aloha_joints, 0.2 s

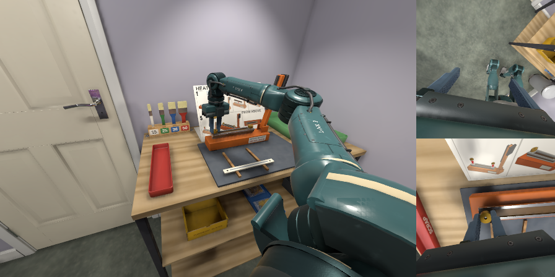R joints 115 60 -109 69 -80 97 -157, 503 -473 104, 0 0 -100, -27 -96 0, 23. L joints -6 125 36 119 -46 94 -136, 309 278 220, 0 0 -100, 0 -100 0, 110. Torso joints 249. Base. Head -42 29. Camera 97 -61 383, 65 -58 -49, -67 -74 0
[-0.099, 2.187, 0.635, 2.070, -0.796, 1.648, -2.375, 1.00, 2.014, 1.055, -1.907, 1.202, -1.390, 1.696, -2.745, 0.21, 0.249, 0.000, 0.000, 0.000, -0.736, 0.514]

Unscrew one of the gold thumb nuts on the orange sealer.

[-0.100, 2.187, 0.635, 2.070, -0.796, 1.648, -2.375, 1.00, 2.016, 1.059, -1.906, 1.207, -1.391, 1.699, -2.744, 0.35, 0.249, 0.000, 0.000, 0.000, -0.735, 0.514]
